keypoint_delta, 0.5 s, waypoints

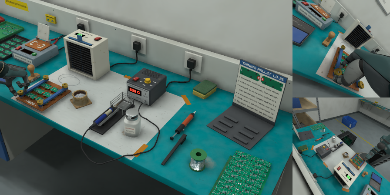R -517 868 1215, 0 100 0, 73 0 69, 15, tips 16 25 124, 15 66 125, 6 44 71. Base. Camera 917, 0 60 80, 100 0 0

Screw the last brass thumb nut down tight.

R499500500512500507494500491t484509499i515491499m500500499 B500500500
